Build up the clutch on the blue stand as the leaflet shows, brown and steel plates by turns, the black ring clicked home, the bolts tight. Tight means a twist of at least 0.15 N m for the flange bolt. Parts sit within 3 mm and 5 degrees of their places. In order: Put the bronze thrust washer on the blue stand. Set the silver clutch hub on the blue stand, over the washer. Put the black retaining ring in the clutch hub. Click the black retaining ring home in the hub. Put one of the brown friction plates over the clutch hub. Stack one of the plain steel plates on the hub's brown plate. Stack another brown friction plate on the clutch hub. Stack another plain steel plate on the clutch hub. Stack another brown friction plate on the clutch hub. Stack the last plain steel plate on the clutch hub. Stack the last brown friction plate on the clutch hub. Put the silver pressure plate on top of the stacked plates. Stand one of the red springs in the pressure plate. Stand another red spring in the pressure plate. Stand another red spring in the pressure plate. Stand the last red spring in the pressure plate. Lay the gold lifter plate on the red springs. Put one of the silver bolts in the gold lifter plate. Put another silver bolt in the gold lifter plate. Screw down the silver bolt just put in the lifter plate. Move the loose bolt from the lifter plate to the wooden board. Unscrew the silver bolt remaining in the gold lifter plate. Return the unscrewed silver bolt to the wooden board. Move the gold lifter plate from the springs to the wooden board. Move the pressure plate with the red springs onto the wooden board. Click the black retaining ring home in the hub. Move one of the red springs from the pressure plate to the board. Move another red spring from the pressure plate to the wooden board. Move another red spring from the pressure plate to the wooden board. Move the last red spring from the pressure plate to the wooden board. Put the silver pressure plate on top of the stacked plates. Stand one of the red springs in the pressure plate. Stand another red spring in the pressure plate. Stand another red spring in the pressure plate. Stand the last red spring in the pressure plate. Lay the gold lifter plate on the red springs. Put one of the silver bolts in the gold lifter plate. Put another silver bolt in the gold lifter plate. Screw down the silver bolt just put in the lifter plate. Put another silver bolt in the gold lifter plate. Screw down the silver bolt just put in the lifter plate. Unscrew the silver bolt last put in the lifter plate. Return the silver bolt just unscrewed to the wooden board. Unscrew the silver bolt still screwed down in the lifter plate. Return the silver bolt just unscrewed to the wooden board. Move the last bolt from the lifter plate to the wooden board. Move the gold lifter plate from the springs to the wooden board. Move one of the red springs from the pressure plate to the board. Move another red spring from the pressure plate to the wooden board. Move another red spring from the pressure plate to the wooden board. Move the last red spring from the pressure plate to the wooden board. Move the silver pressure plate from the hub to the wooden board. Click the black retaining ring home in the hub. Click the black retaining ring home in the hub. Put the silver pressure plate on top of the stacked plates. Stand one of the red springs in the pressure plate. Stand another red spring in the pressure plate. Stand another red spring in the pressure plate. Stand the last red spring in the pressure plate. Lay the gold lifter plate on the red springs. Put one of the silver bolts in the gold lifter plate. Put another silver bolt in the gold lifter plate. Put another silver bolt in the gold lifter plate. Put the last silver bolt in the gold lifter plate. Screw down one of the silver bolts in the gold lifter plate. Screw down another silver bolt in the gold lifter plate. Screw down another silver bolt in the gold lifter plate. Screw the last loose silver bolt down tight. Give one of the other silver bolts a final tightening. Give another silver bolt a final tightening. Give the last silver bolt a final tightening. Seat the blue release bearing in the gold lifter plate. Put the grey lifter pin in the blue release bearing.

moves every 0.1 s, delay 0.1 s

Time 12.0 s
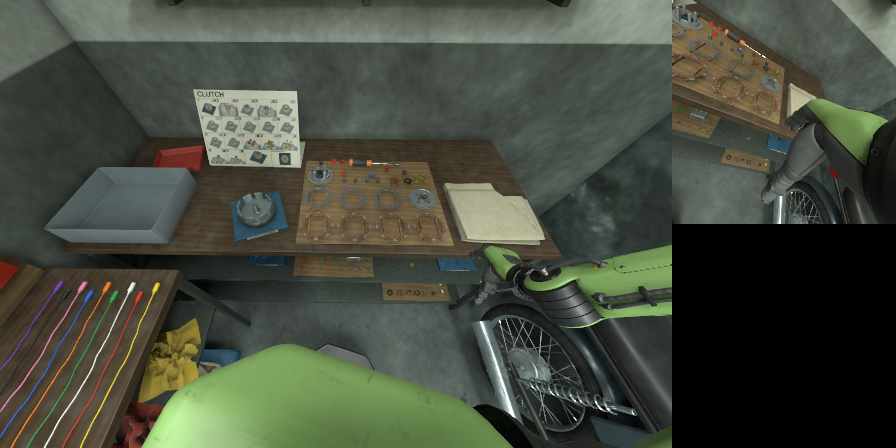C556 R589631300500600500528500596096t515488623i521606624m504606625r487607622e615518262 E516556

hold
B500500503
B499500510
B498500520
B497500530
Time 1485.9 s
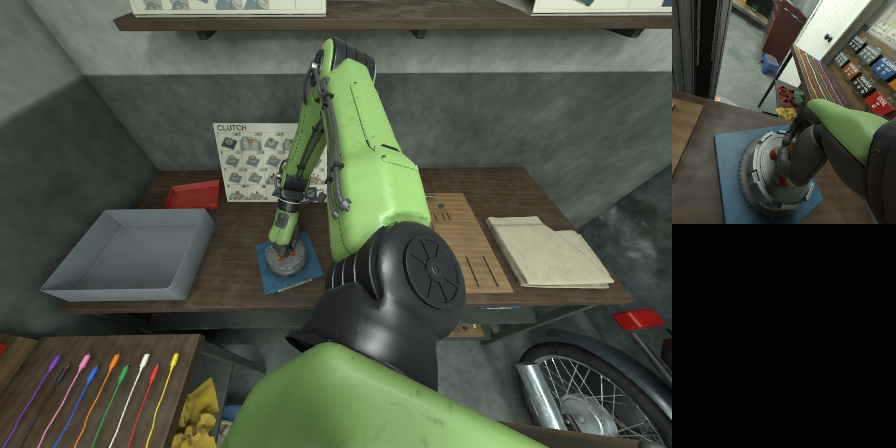C552 R468649339500600498460499408000t518535607i519556609m507545570r490542562e506537354 E434552

Rt497508497
Ri502492497
Rt498508497
Rt499508497
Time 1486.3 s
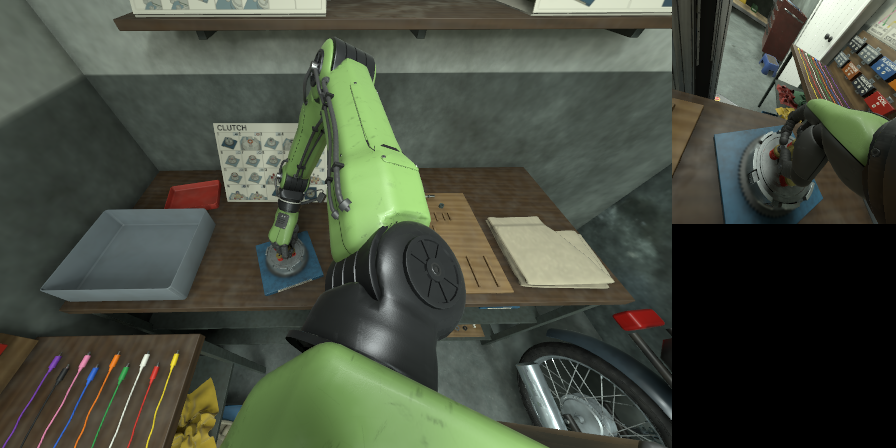C552 R469649339500600498460499408000t514536607i523555609m507545570r490542562e506537354 E434552

Rt495500499i502500499
Rt495499499i503503499
Rt497498499
Rt502497500i499505500
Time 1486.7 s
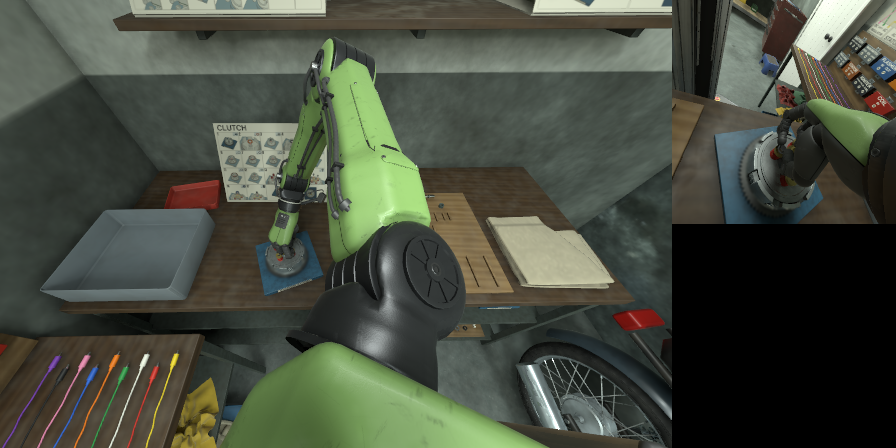C552 R469649339500600499460499408000t510537606i526554608m507545570r490542562e506537354 E434552

Rt507496500i494505500
Rt510497500i491504500
Ri493501500
Rt504502500i496497500
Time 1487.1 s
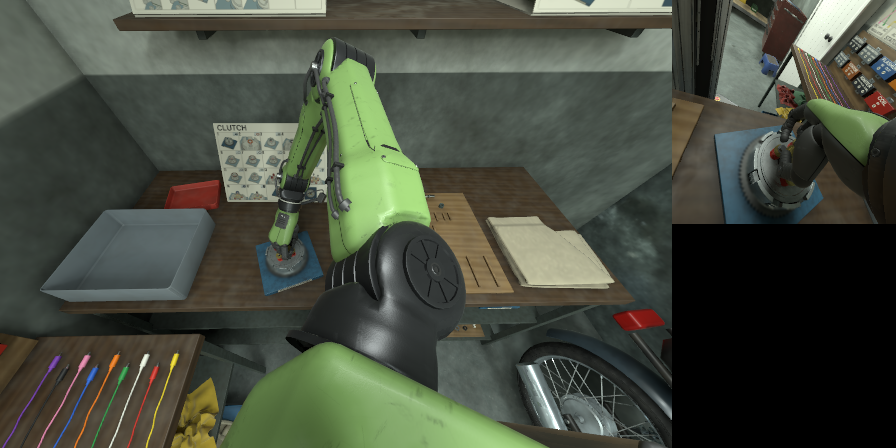C552 R469649339500600498460499408004t516533606i522560608m507545570r490542562e506537354 E434552

Rt501505499i500493499
Rt500508498i501491498
Rt498506498
Ri501493497
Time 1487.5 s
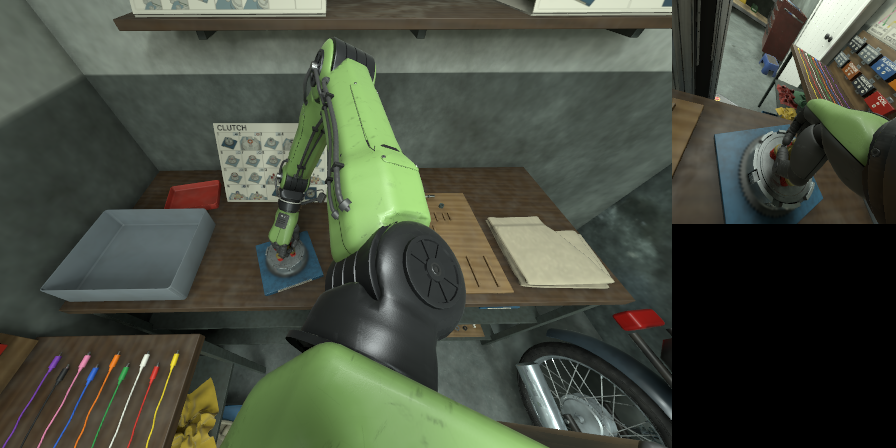C552 R469649339500600498460499408001t520535606i519557608m507545570r490542562e506537354 E434552

hold
Rt498506497i502493497
Rt497507497i503493497
Rt497508497i503493497
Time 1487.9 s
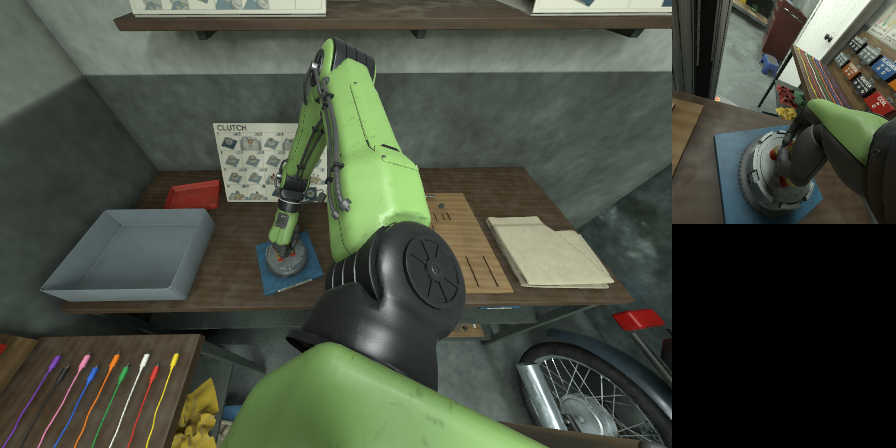C552 R468649339500600498460499408000t518535607i519556609m507545570r490542562e506537354 E434552

Rt497508497i502493497
Rt499508497i501493497
Rt499508497
Rt497501500i502499500
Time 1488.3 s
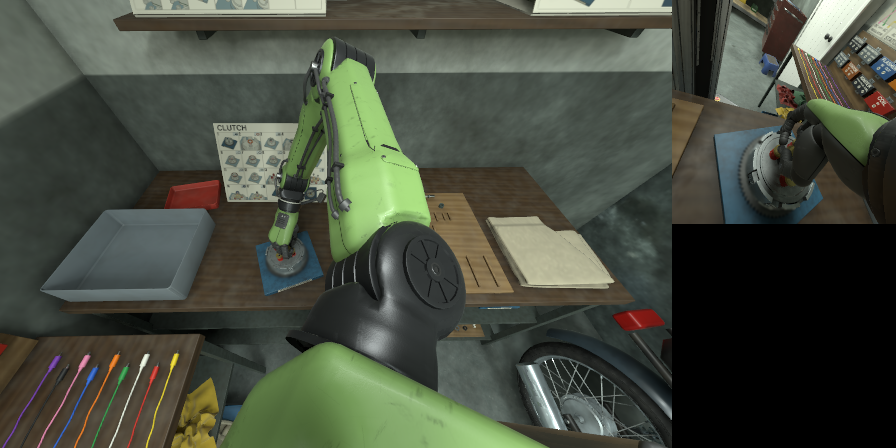C552 R469649339500600498460499408000t513537607i524554609m507545570r490542562e506537354 E434552

Rt495498500i502502500
Rt496498499i503504500
Rt500497499i501505500
Rt505497500i496505500
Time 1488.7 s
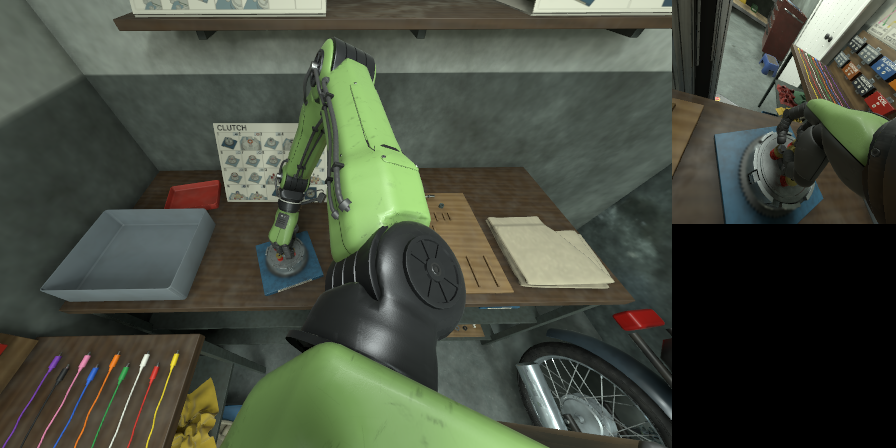C552 R469649339500600498460499408000t510536606i527555609m507545570r490542562e506537354 E434552

Rt509497500i491504500
Rt509497500i491502500
Rt506500499i495499499
Rt502503499i499494499
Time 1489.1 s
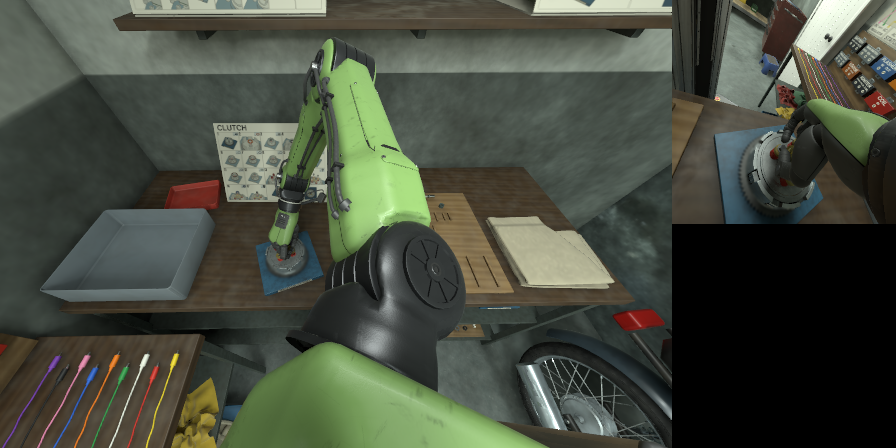C552 R469649339500600498460499408004t517533606i520560609m507545570r490542562e506537354 E434552

Rt500507499i501491498
Rt499507499i502491498
hold
Rt498506497
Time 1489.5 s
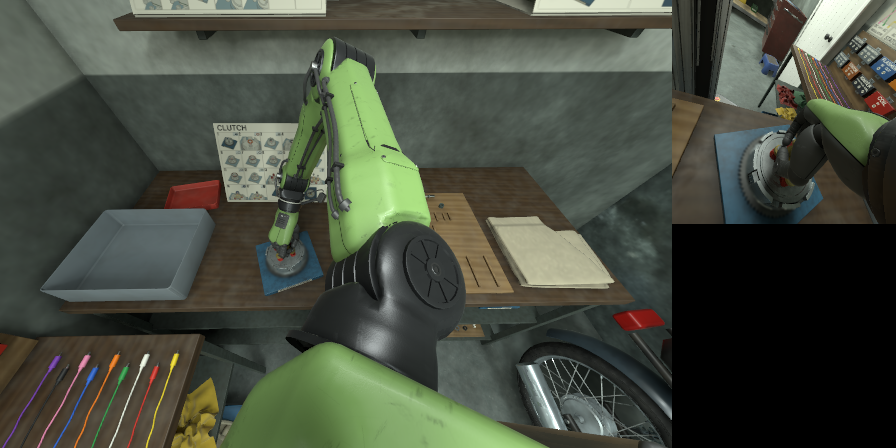C552 R469649339500600498460499408001t519535606i519556609m507545570r490542562e506537354 E434552

hold
Rt497507497i501493497
Rt497508497i502493497
Rt497508497
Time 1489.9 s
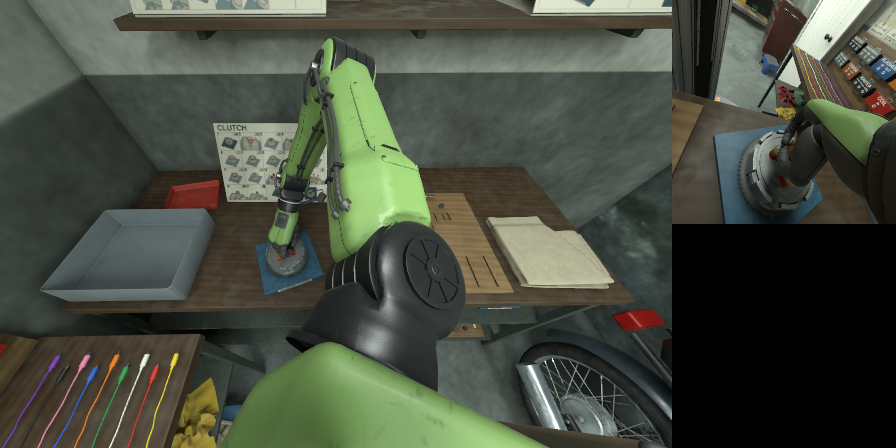C552 R468649339500600498460499408000t517535607i520556609m507545570r490542562e506537354 E434552

Rt498508497i501493497
Rt499508497i500493497
Rt497502499i502498499
Rt496500499i503501499
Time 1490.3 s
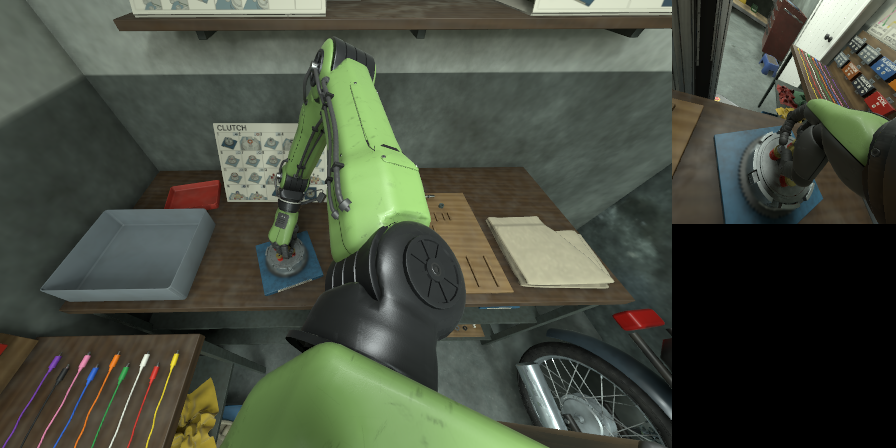C552 R468649339500600498460499408000t513537607i524554609m507545570r490542562e506537354 E434552

Rt495498500i503503500
Rt498497500i502504500
Rt503496500i498505500
Rt508496500i493504500
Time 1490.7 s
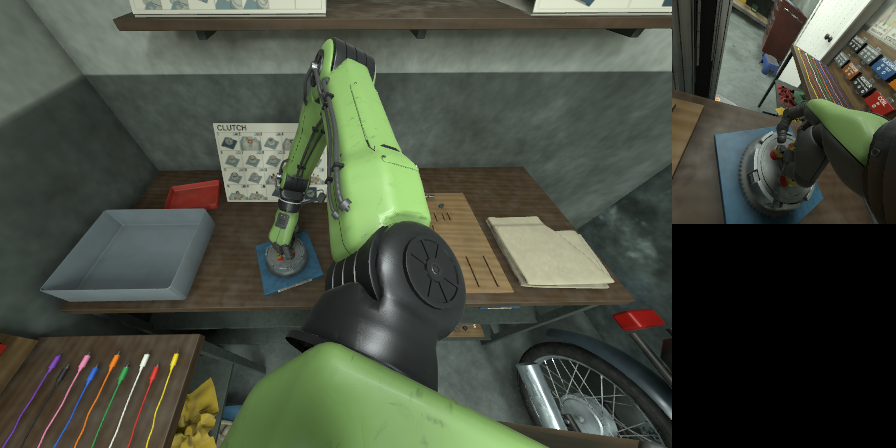C552 R469649339500600498460499408000t509536606i527556608m507545570r490542562e506537354 E434552

Rt510497500i491503500
Rt508499500i494500500
Rt504503499i498496499
Rt501506498i501492498
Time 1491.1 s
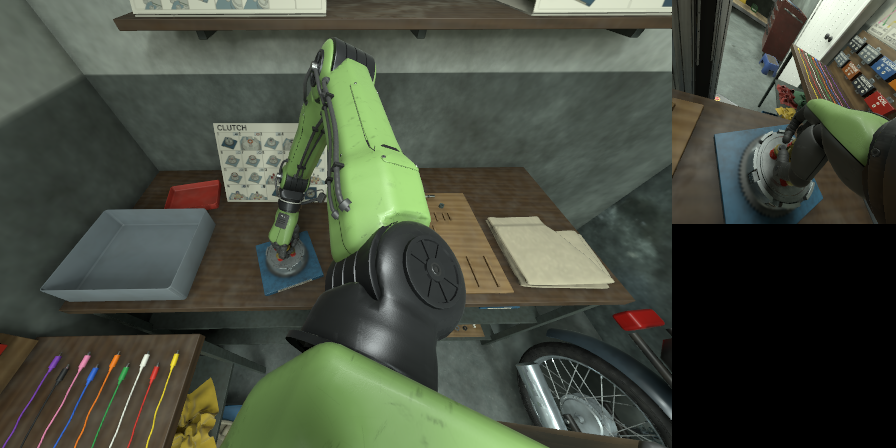C552 R469649339500600498460499408005t519532606i519560608m507545570r490542562e506537354 E434552

Rt500508498i501491498
Rt498506498
hold
Rt497506498
Rt497507497i502493497
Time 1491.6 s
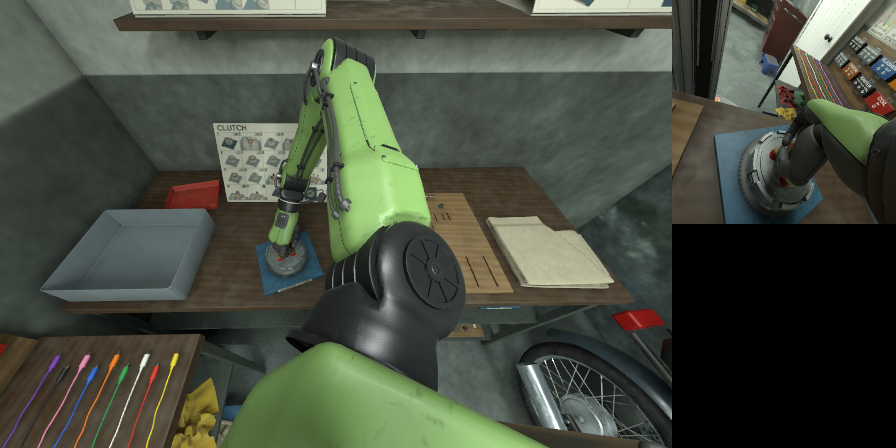C552 R468649339500600498460499408000t519535606i519556609m507545570r490542562e506537354 E434552

Rt497507497i503493497
Rt497508497i503493497
hold
Rt498508497i500493496
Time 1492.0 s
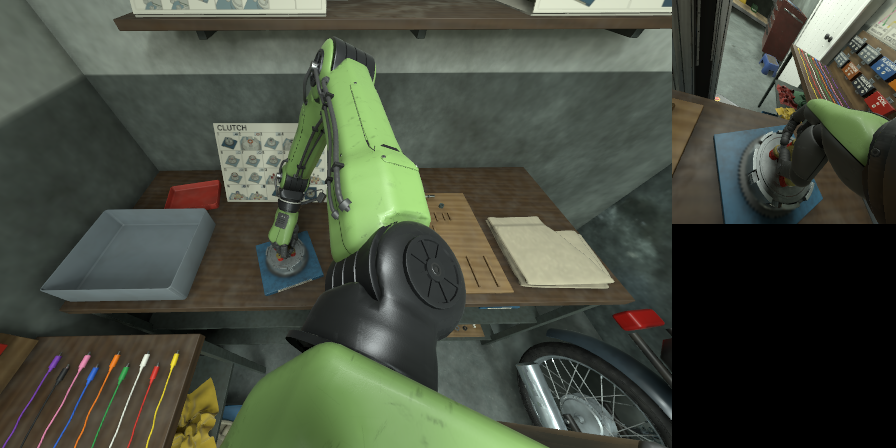C552 R469649339500600498460499408000t515535607i522555609m507545570r490542562e506537354 E434552

Rt499508497
Rt496501499i503499499
Rt495498499i504502499
hold
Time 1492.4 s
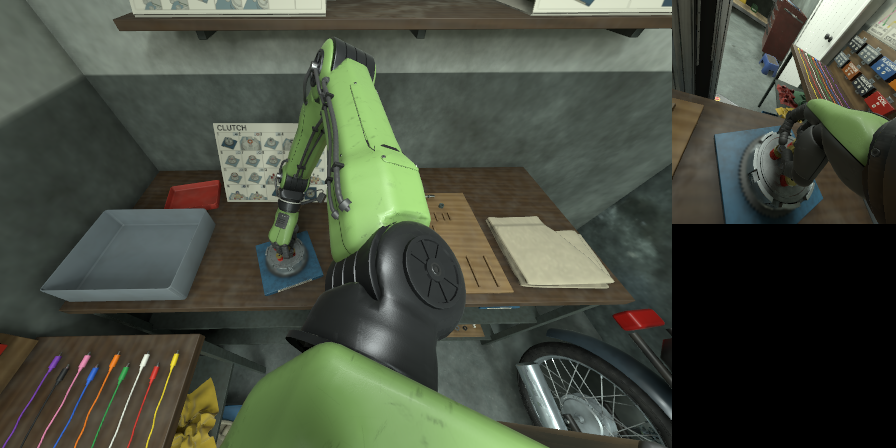C552 R469649339500600499460499408000t512537607i524554609m507545570r490542562e506537354 E434552

Rt501497500i500504500
Rt506496500i495505500
Rt510497500i491504500
Rt509498500i492502500
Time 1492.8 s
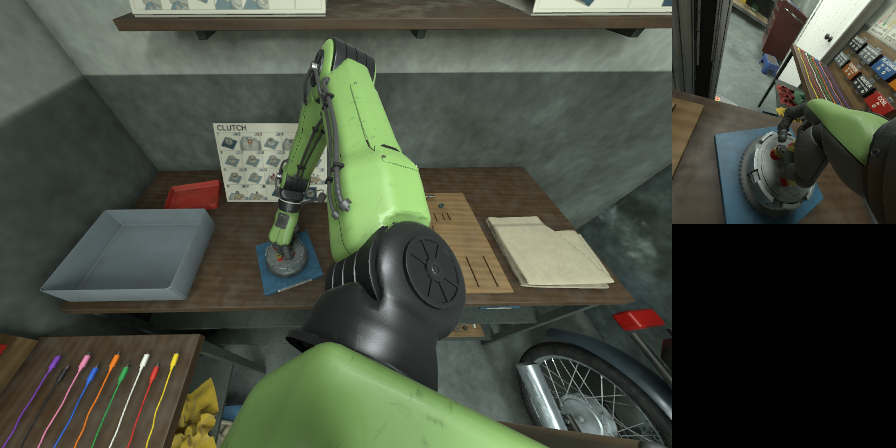C552 R469649339500600499460499408002t511534606i526558608m507545570r490542562e506537354 E434552

Rt505501500i496498500
Rt502504499i500493499
Rt500507498i501491498
Rt498507498i501492498
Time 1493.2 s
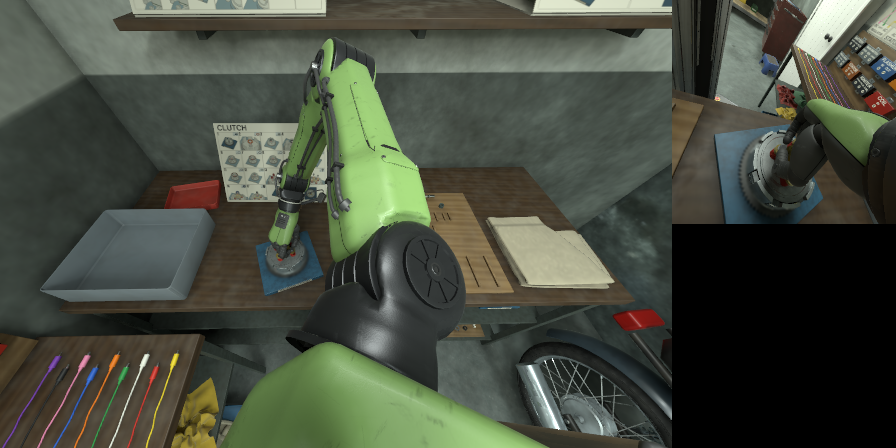C552 R469649339500600498460499408002t520534606i518558608m507545570r490542562e506537354 E434552

Rt498506498
hold
Rt499506497
Rt498506497i502494497
Rt498507497
Rt498507497
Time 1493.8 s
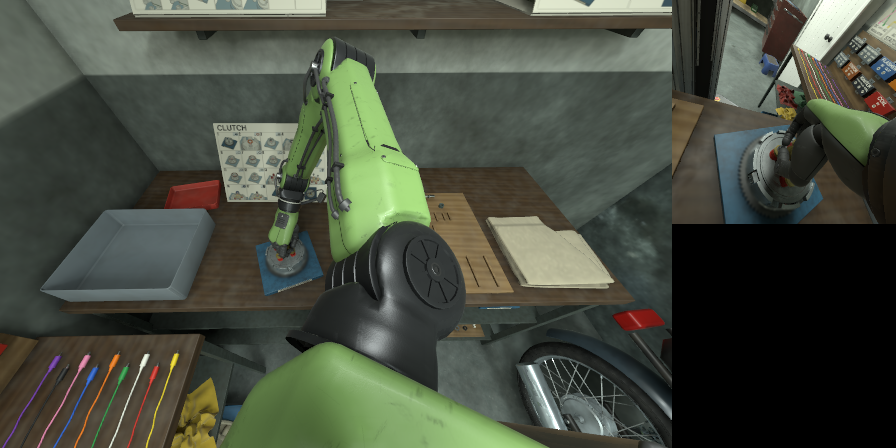C552 R468649339500600498460499408000t517535607i519556609m507545570r490542562e506537354 E434552

Ri502493497
Rt499507497
Rt498500499i502499499
Rt497499499i501503499
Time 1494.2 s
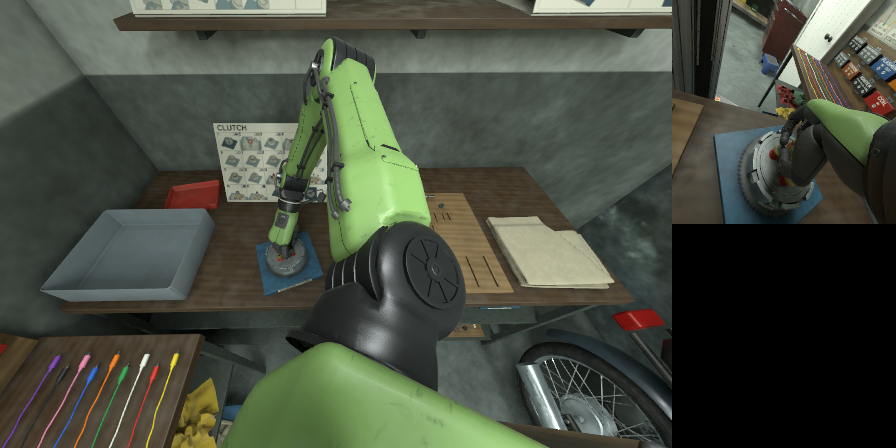C552 R468649339500600498460499408000t516536607i523555609m507545570r490542562e506537354 E434552

Rt498498499i502504499
Rt500497500i501504500
Rt503498500i498503500
Rt505498500i494502500
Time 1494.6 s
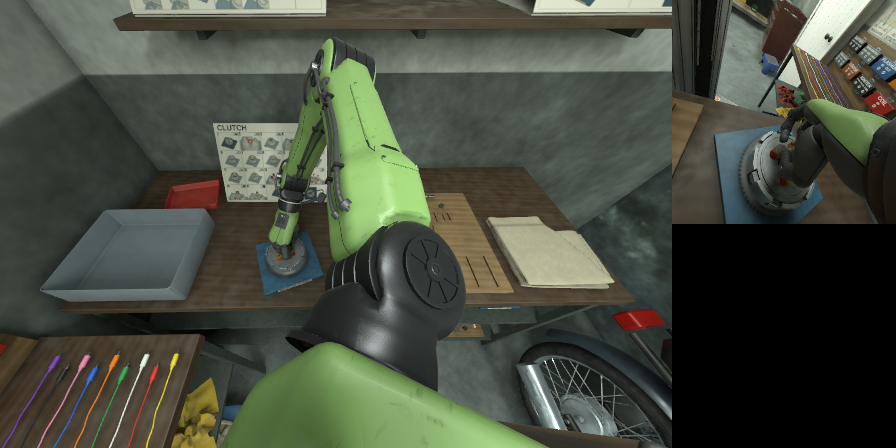C552 R469649339500600498460499408003t514534606i524559608m507545570r490542562e506537354 E434552

Rt506499500
Rt504500500i497499500
Rt502503499i500495499
Rt500507498i501491498
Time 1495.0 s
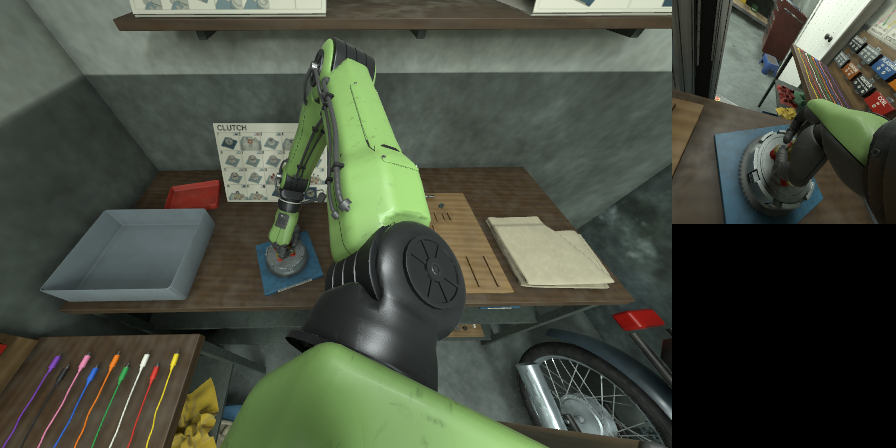C552 R469649339500600498460499408004t520533606i518560608m507545570r490542562e506537354 E434552

Rt500508498i501491498
Rt498506499
hold
hold
hold
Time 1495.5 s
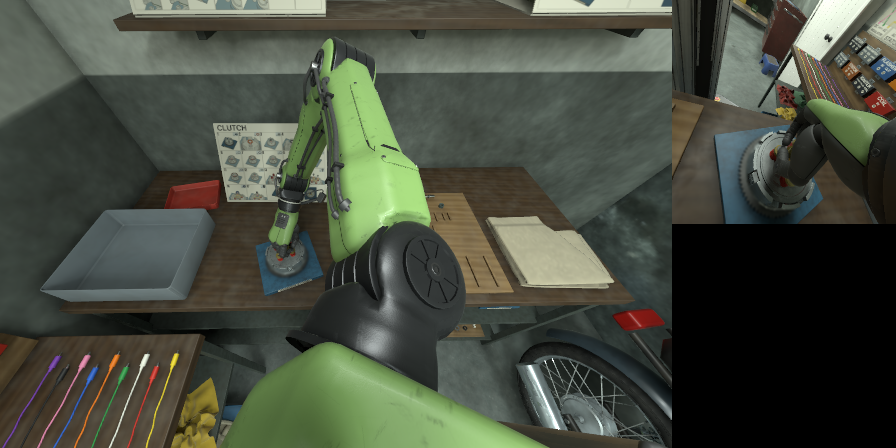C552 R468649339500600498460499408000t518535607i518556609m507545570r490542562e506537354 E434552

Rt499506497
Ri502494497
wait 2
Rt499506497
Rt499499499i500502500
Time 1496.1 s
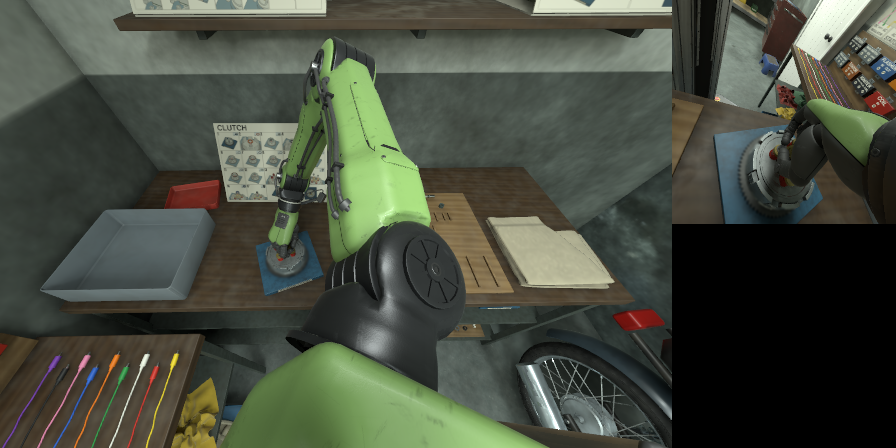C552 R469649339500600498460499408000t518535607i520556609m507545570r490542562e506537354 E434552

Rt499498499i501504500
Rt500497499
Rt501497500i499503500
Rt502498500i497502500
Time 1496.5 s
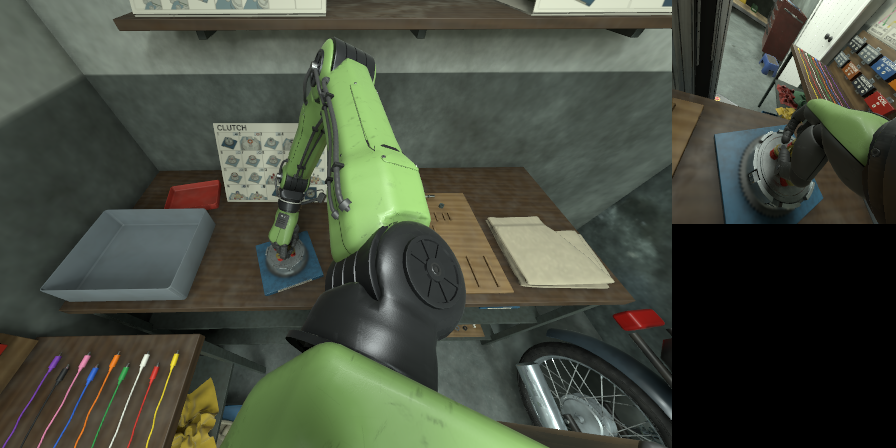C552 R469649339500600498460499408004t517533606i521560609m507545570r490542562e506537354 E434552

Rt503499500
Rt503501500i499499500
Rt501503499i500496499
Rt500506499i501492498
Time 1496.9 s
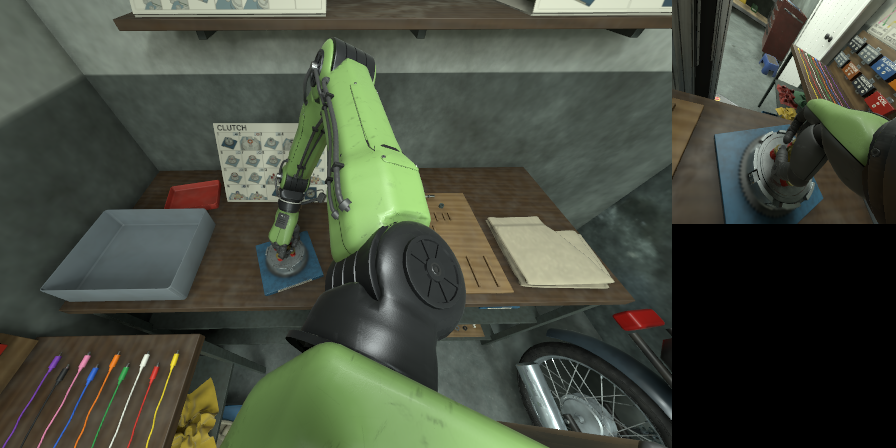C552 R469649339500600498460499408005t520532606i518560609m507545570r490542562e506537354 E434552

Rt499508498i501491497
Rt498506499i501493498
hold
hold
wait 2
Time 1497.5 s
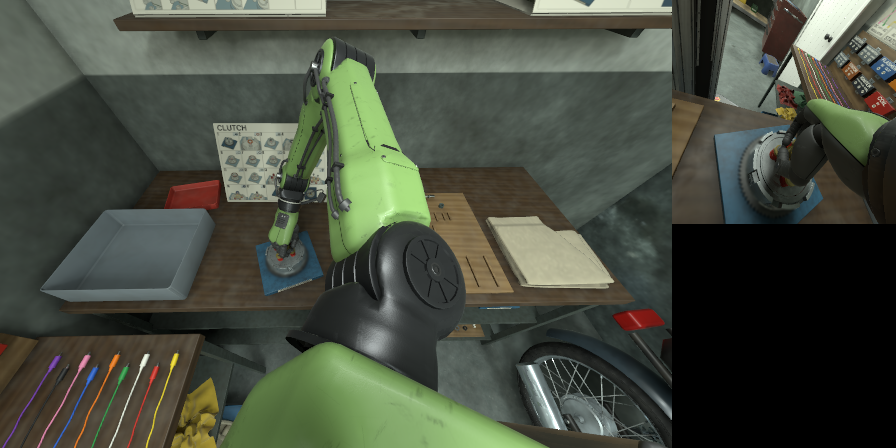C552 R468649339500600498460499408000t518535607i519556608m507545570r490542562e506537354 E434552

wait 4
Rt501505497i501495497
Rt501501498i501500499
Rt501498499i500504500
Rt501497499i500505500
Rt500497500
hold
Rt499500500i501500500
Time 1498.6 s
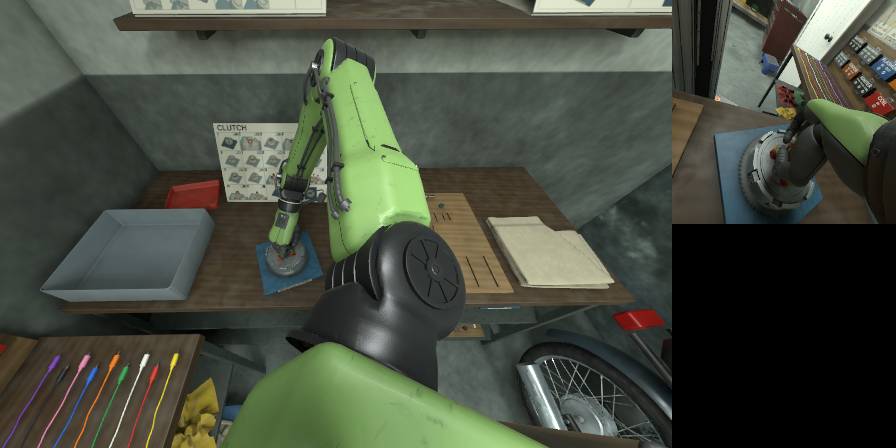C552 R469649339500600498460499408005t519532606i519561608m507545570r490542562e506537354 E434552

Rt499500500i500501500
Rm500500501r500499501
Rt499499501i499501500m500499504r500498503
Rr500498504
Rt499504501i500494500
hold
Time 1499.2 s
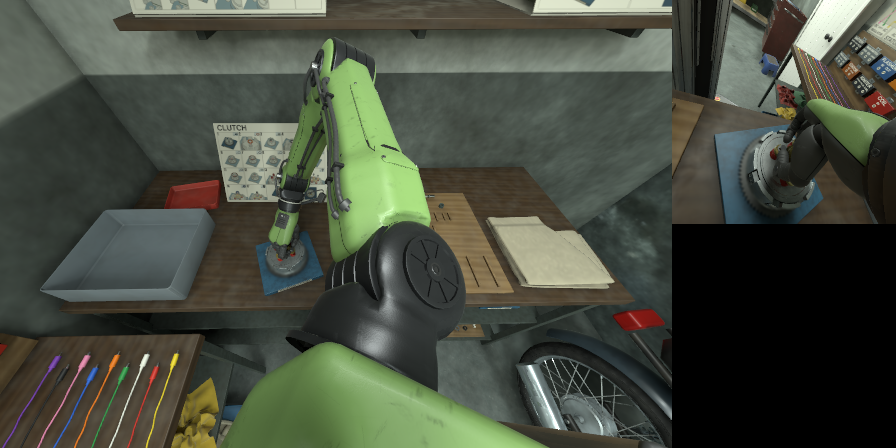C552 R469649339500600498460499408006t518532606i518562608m507544574r490540565e506537354 E434552

hold
Rt500502499i500494499
Rt500499499i500498499
Rt501502497i501496497m500500498r500501498
Rm500500497r500500497
Rt501504498i501495498m500500497
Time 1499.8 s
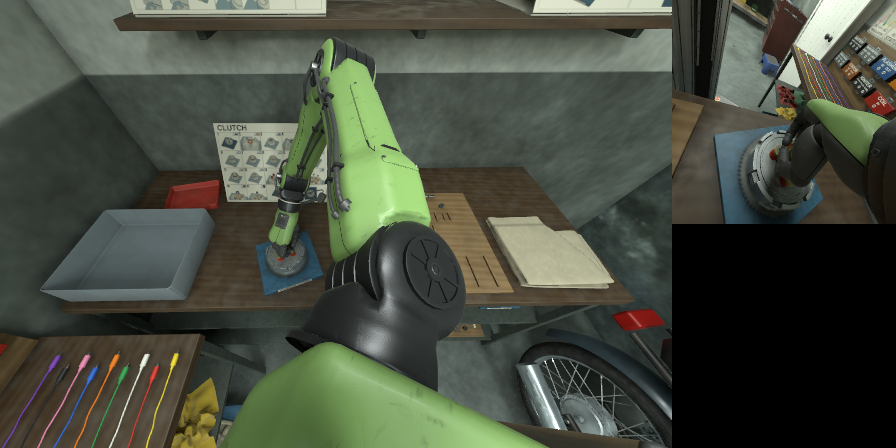C552 R469649339500600499460499408000t517535606i519556608m507544573r490540565e506537354 E434552

Rm500500497r500500497
Ri501494498m500500497r500500497
Rm500500497
Ri501495497m500500497r500501497
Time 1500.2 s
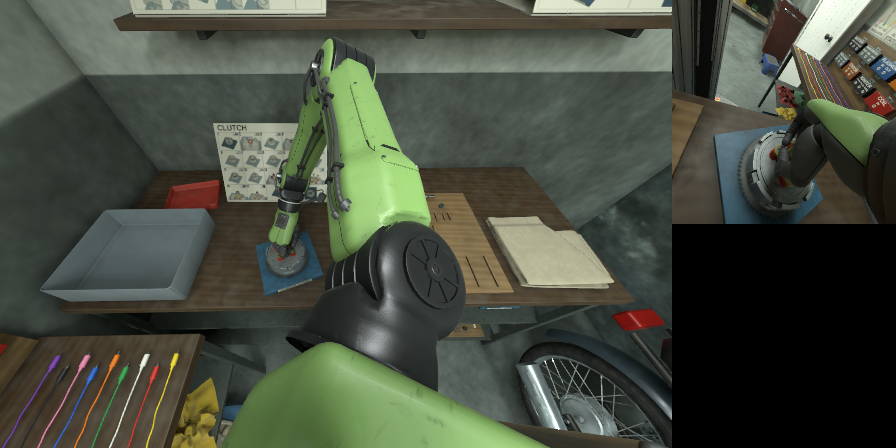C552 R469649339500600498460499408000t518534606i519555608m507544569r490540561e506537354 E434552

hold
Rm500500497r500501497
hold
Rm500500497r500501498
hold
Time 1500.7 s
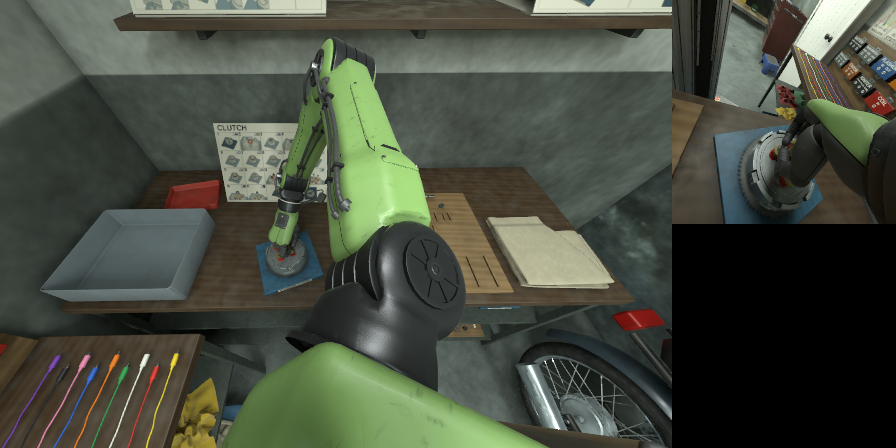C552 R469649339500600499460499408000t518535606i519555608m507544565r490541558e506537354 E434552

hold
Rt500505498m500501499r500501499
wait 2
Ri501496498m500500501r500500501
Rt500500499i500502499m500499502r500499502
Rt500498500i500505500m500499503r500499503
Rm500500503
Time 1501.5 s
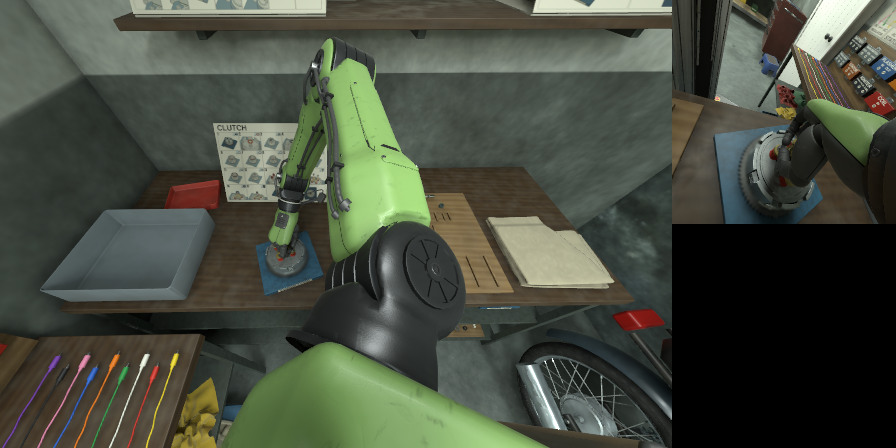C552 R469649339500600499460499408000t518535606i519557608m507544564r490543557e506537354 E434552

Rt501497500r500500502
Ri499501500m500500502r500500502
Rm500500502
Rt501501500i500497500
Rt501504500i501494499r500500501
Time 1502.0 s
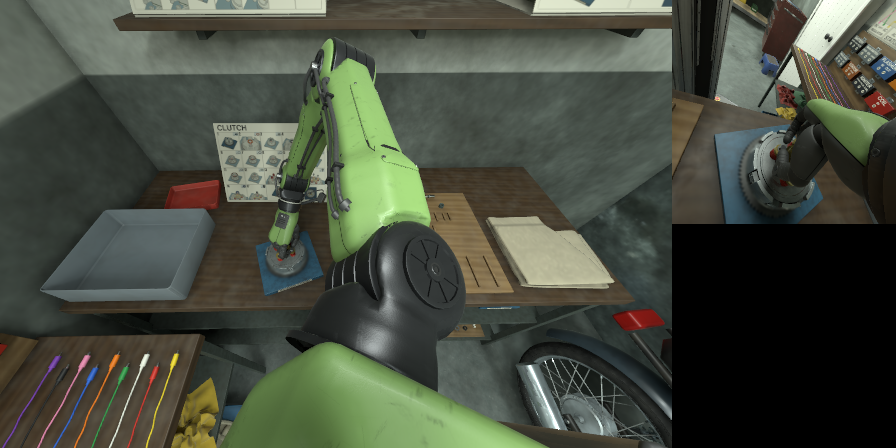C552 R469649339500600499460499408005t518532605i518561608m507544568r490542561e506537354 E434552

Rt500507499i501491498m500500501
Rt498507498i501492497
Rm500500501
Rr500499501
Rt498506497i502493497
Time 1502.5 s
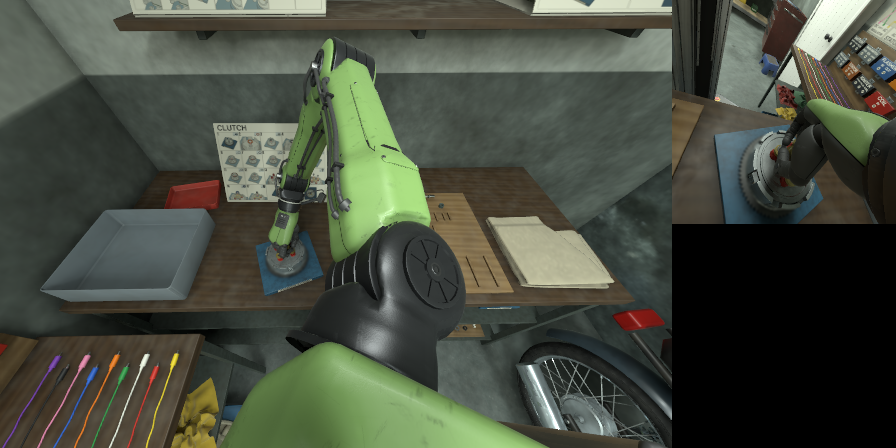C552 R469649339500600498460499408000t517535606i518556608m507544569r490542561e506537354 E434552

Rt498507497i503493497m500500501
Rt498507497
Rt498508497i502492497
hold
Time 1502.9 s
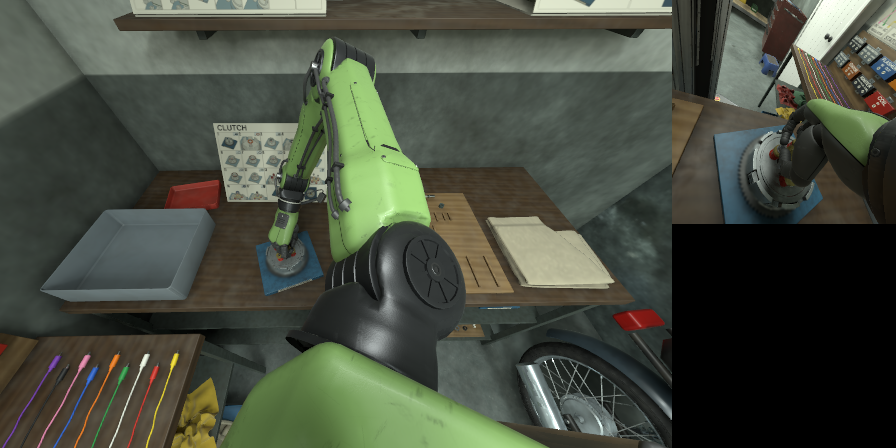C552 R469649339500600499460499408000t515536606i522555609m507544570r490541562e506537354 E434552

Rt499508497
Rt496502499i501498499
Rt495500499i503501499
Rt495498500i503503500
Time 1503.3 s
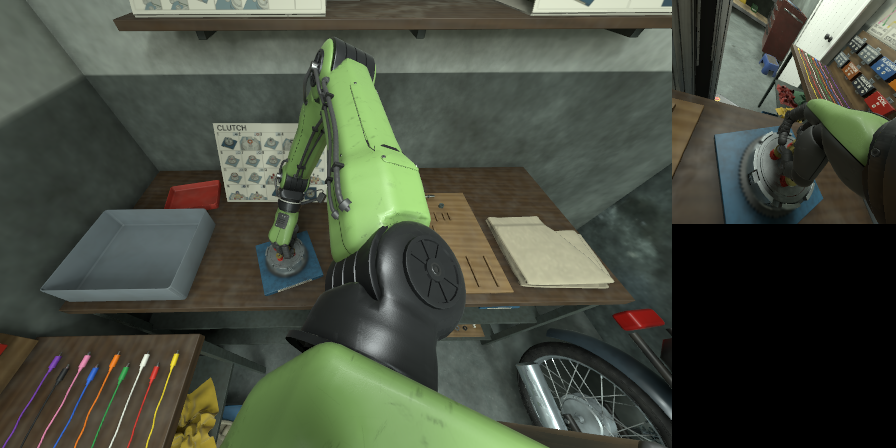C552 R468649339500600498460499408000t511537606i525553609m507544570r490541562e506537354 E434552

Rt498497500i502504500
Rt502497500i498504500
Rt507496500i493504500
Rt510497500i492503500
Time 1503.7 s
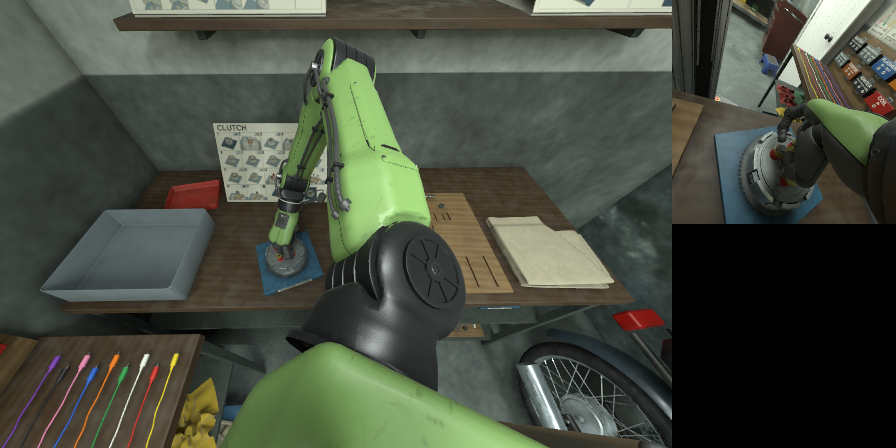C552 R469649339500600499460499408001t510535606i526558608m507544570r490541562e506537354 E434552

Rt508499500i494500500
Rt504502500i498496499
Rt501506499i500492498
Rt500508498i501491498
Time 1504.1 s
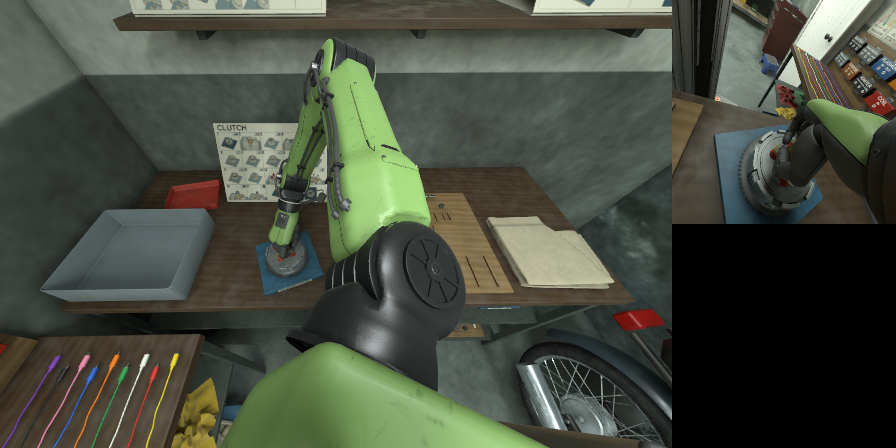C552 R469649339500600498460499408002t519534606i519557608m507544570r490541562e506537354 E434552

Rt499506498i501493498
Rt498506498
hold
Rt498507497i502493497
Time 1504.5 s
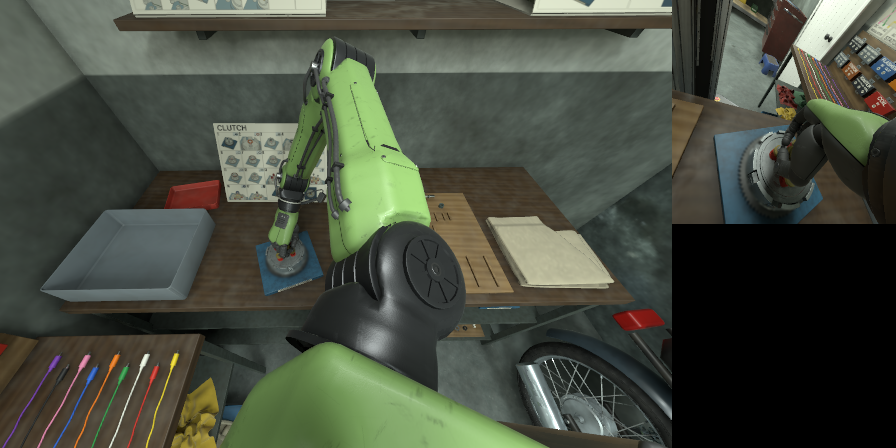C552 R468649339500600498460499408000t518535607i519556609m507544570r490541562e506537354 E434552

Rt497507497
Rt497508497i502493497
hold
Rt499508496i501492496
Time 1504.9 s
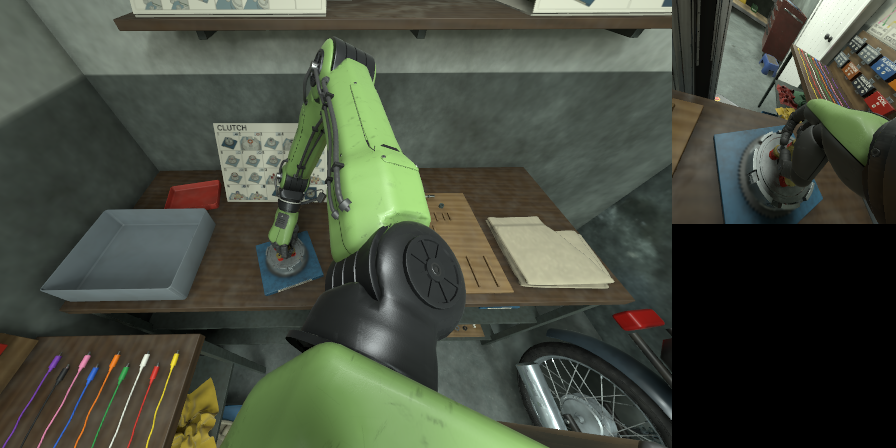C552 R469649339500600498460499408000t514536607i522555609m507544570r490541562e506537354 E434552

hold
Rt496501499i502499499
Rt495499499i502503500
Ri502504500
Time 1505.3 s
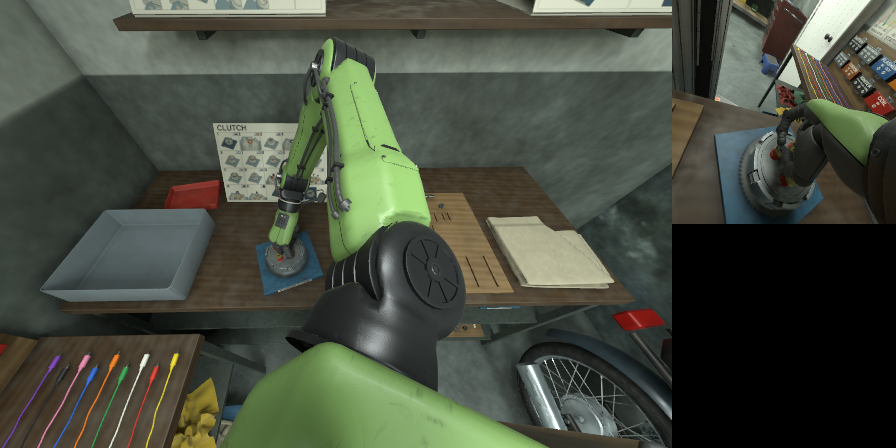C552 R469649339500600498460499408000t511537606i526553608m507544570r490541562e506537354 E434552

Rt500497500i500505500
Rt505496500i495505500
Rt508496500i492504500
Rt508498500i492501500
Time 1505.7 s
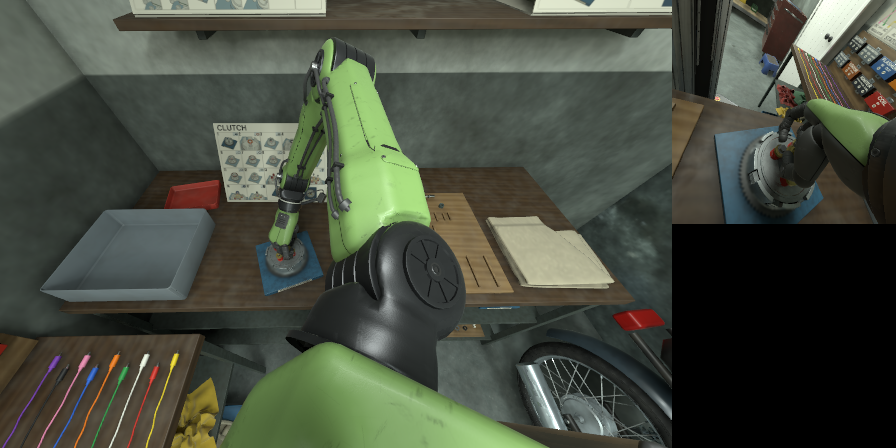C552 R469649339500600499460499408003t512534606i524559608m507544570r490541562e506537354 E434552

Rt505501500i496498500
Rt502505499i499493498
Rt501507498i501491497
Rt499507498i501492497
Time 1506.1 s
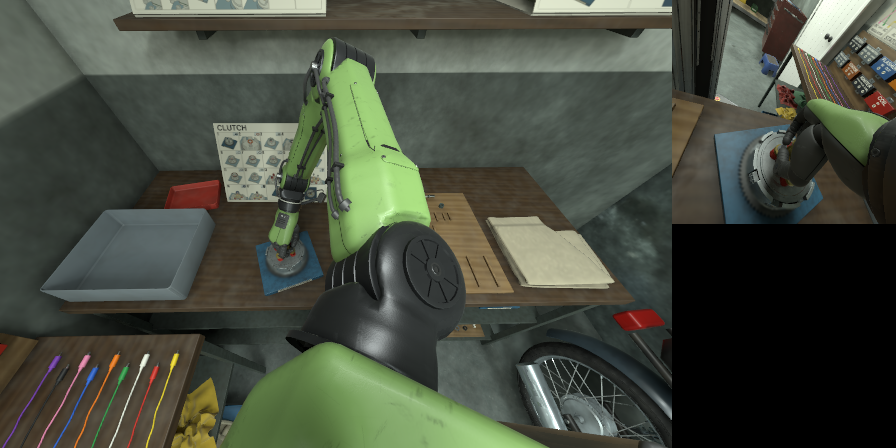C552 R469649339500600498460499408001t519535606i519556608m507544570r490541562e506537354 E434552

hold
Rt498506498i502493497
Rt498507497
Rt498507497
Rt498507497i502493497
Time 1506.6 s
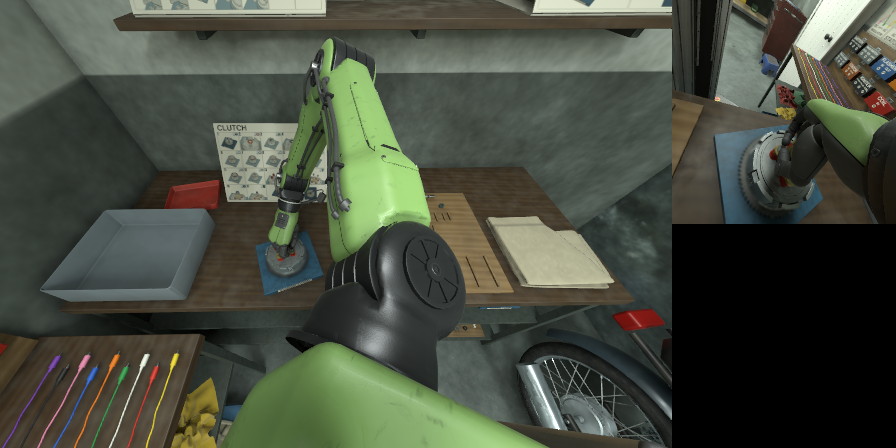C552 R468649339500600498460499408000t517535607i520556608m507544570r490541562e506537354 E434552

Rt498508497i502493497
hold
Rt499508497i500493497
Rt497501500i502499500
